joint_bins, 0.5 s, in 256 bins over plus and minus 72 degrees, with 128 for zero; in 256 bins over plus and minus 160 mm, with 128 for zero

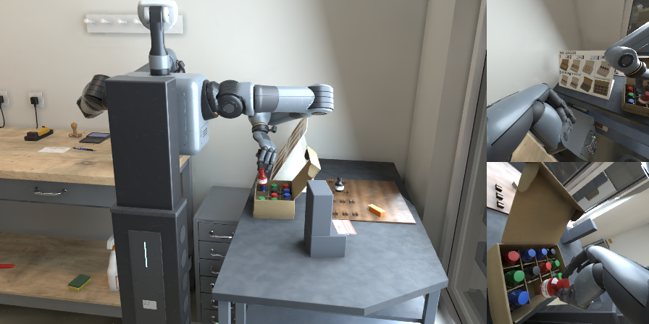R joints 23 90 -46 121 -84 111 -5, 245 -314 149, -26 22 -94, -78 -62 8, 8, tips 16 28 123, 25 60 125, 6 45 63, -14 43 57. L joints 52 47 -34 136 74 -86 54, 420 -18 342, -26 -19 -95, -78 62 9, 0, tips 24 -44 80, 23 -47 124, 6 -44 75, -13 -40 67. Torso joints 718. Base. Camera -1327 -502 723, 93 16 -33, 17 -99 0

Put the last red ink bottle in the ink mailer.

124 124 124 124 119 122 126 0 128 128 128 128 128 128 128 128 128 128 128 128 128 128 128 128 128 128 128 0 128 128 128 128 128 128 128 128 128 128 128 128 128 128 128 128
